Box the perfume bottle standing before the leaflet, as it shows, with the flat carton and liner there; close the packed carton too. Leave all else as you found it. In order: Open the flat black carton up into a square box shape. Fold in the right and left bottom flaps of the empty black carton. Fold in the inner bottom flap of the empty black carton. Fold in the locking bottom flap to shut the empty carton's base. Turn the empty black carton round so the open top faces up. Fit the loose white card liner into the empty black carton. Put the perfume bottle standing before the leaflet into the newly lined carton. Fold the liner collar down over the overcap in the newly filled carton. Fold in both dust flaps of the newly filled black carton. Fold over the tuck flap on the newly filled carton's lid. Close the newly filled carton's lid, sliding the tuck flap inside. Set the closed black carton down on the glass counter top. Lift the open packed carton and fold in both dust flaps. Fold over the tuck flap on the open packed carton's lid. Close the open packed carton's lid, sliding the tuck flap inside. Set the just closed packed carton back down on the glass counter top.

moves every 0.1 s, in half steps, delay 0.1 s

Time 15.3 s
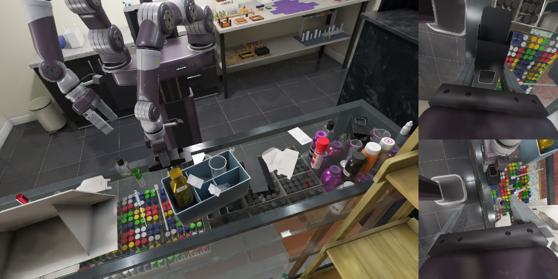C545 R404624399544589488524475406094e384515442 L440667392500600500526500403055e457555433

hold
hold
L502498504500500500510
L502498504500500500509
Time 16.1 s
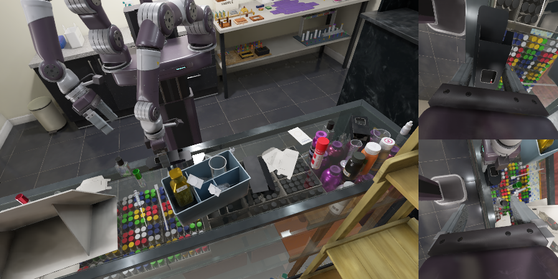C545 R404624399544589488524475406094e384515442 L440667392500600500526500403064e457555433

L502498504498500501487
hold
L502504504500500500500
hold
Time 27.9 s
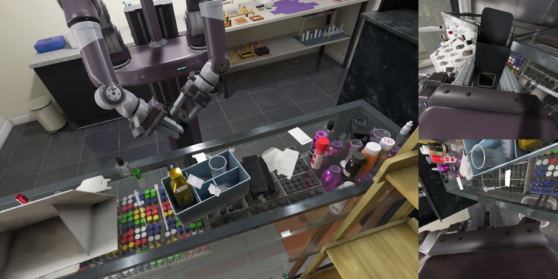C545 R466624382565575510430565470014e411531421 L459630408431565468566574509055e495528452

R507512505499500498500
R523534511
R526542520497496499500
R516530535493492499500
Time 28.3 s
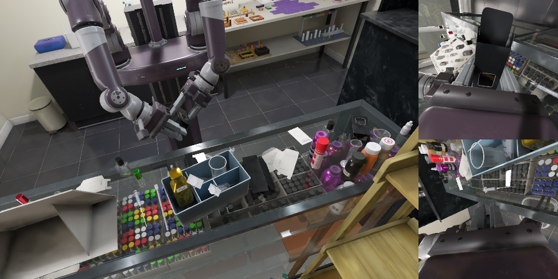C545 R469630384566575510431565469014e414535420 L459630408431566468566574509055e495528452

R503514541493492499500
R498502539495494498500
R494498528497496499500
R497498515
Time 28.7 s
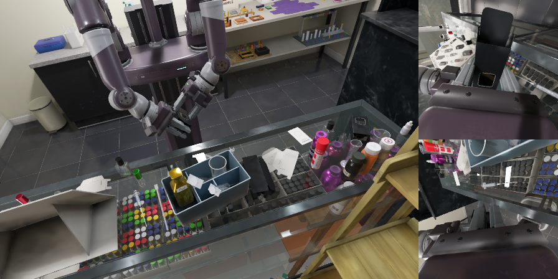C545 R469632391566575509433564463013e415533422 L459630408431565468566574509055e495528452

hold
hold
hold
R506488504493494499500
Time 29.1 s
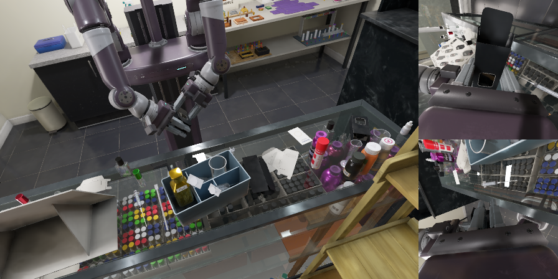C545 R469632391566575510433564463013e415533422 L460630408431565468566574509055e495528452

R513480503
R511484503512512501500
R504490500533538503500
R506492495546552506500
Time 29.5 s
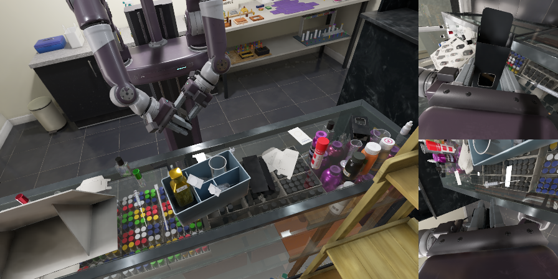C545 R471629391566574510429566474014e415532423 L460630408431565468566574509055e495528452

R507490492547554508511
R512482492537542506500
R512476496521526502500
R510478511488488499500
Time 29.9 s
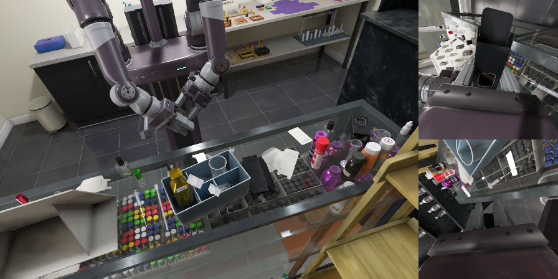C545 R474626389566574510425565514025e416531424 L460630407431565468566574509055e495528452

R506486524459454494500
R495502521457450495500
R485512510471466497491
R486510503487484497500
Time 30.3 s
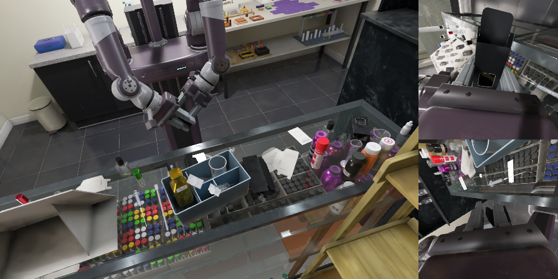C545 R473626392565575510428566477024e416530425 L460630408431565468566574509055e495528452

hold
R496500502
R496500502
R491506500500502500500
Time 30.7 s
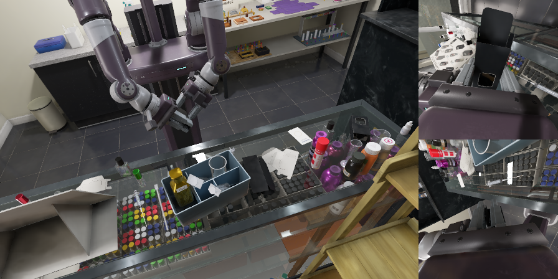C545 R472627392566575510429566474015e415530425 L459631408431566468566574509055e495528452

R486512498503504501500
R480514497
R482514496503502501500
R483512502504506500500
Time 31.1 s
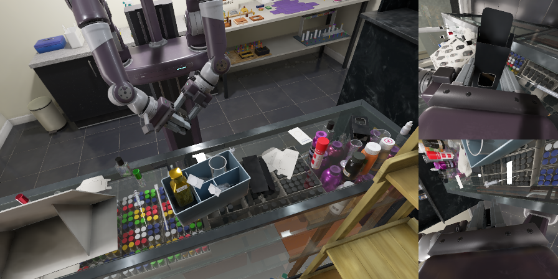C545 R469629391566575510429566476016e414532423 L459631408431565469566574509055e495528451

R486510507507510501500
R491504509507508501500
R496500506503502501500
R498492492496494500500
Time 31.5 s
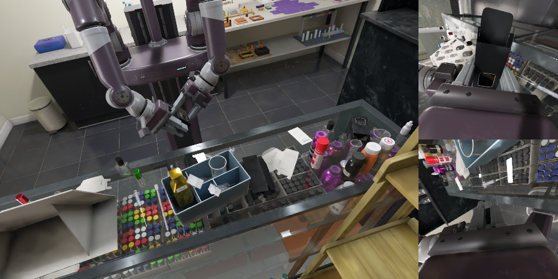C545 R467631391566574509428567483016e413532422 L459631408431566469566574509055e494528451

R499482476491488500540
R495466460486486498540
R491458455487486497540
R492468471493490499539
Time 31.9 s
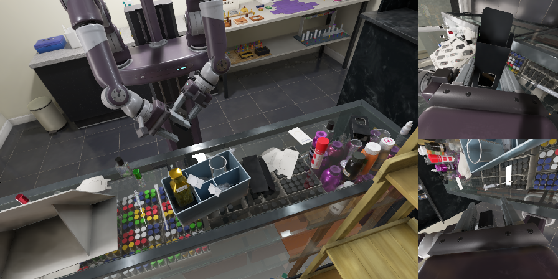C545 R467625384566574509430566471057e412531422 L460630407431565468566574509055e495528452

hold
hold
hold
hold
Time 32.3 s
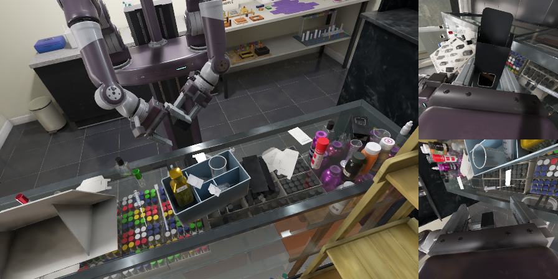C545 R466624383566575510431565469094e411531421 L459630408431565468566574509055e495528452

hold
hold
R488490499485484501500
R477482498470466502500
R463476499454446503500
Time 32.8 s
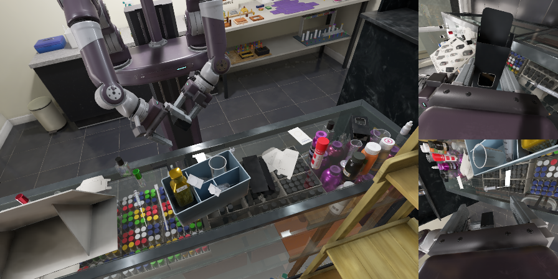C545 R465623382565576510433562460094e410530422 L460630407431565468566574509055e495528452

R454478499446434505500 L497498504503498501500
R449482497443426507500 L497496504513486507500
R446486496443422507500 L498496505525472514500
R441488494446420508500 L499496507540458522500
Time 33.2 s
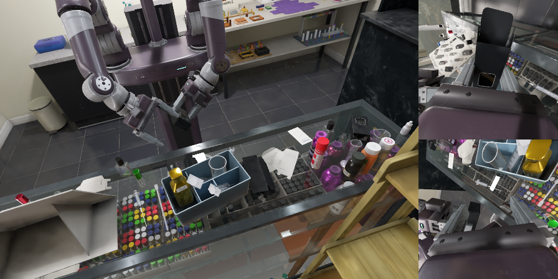C545 R455619381558581508462535414094e406526425 L459630408431565468563575518055e495528452

R437492496448418509500 L499494507552448527500
R435496495451418509500 L497492508557442532500
R433498496453416509500 L497492508557440532500
R428500496454416508500 L497494508558442533500
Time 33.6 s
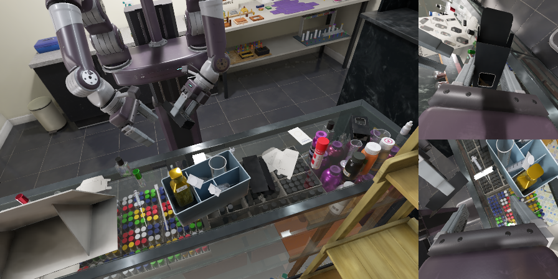C545 R442618379548587507518498402094e402523427 L459629409431564466532569565055e495527452

R427504497455414509500 L497494508558442533500
R426510495458414510500 L497492508558442533500
R426512495461412511500 L498492510558442533500
R426516495465412511500 L498494510558444535500
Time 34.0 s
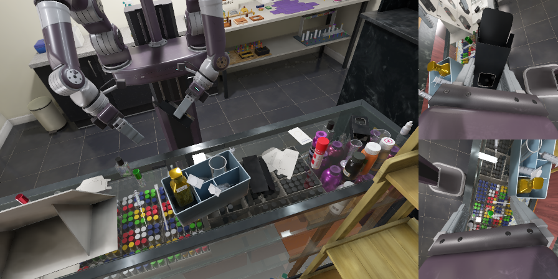C545 R427619378539592505571473435094e397523427 L459628410431563463485537592055e495525452

R426520495468410512500 L497494508558444535500
R426526495470410511500 L499494507558444535500
R427528497470408511500 L497494508558442535500
R429532498472408512500 L497492508557444536500
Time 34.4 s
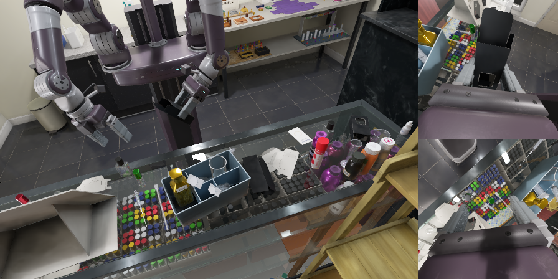C545 R412624376529596504596471499094e392525426 L458627412431562462444489582055e495524452

R431534497475408513500 L498492510557444536500
R434540498478408514500 L500494509558444538500
R437544496480406513500 L499494507557446536500
R442548496482406514500 L499494507547456530500
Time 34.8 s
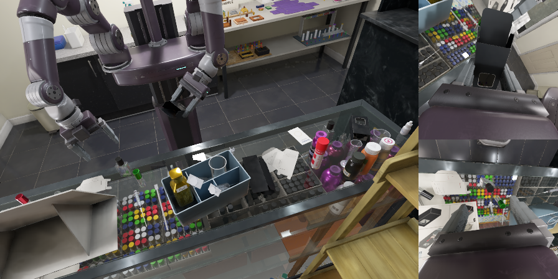C545 R398631375518598502576484563094e388529423 L458626413431560459427445541055e495523452

R445554497485406514500e485526472 L499496507534466523500e501498502
R447560498488406515500 L500498504519480515500
R453570500489406514500
R457586500493416513500
